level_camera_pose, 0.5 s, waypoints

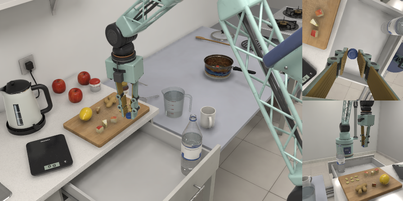R -107 812 1142, 2 100 0, 90 -2 -43, 30. Camera 1928, -1 55 83, 100 2 0
R473703536502600500590498457030

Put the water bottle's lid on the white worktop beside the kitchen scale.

R430725534500600500573500432024
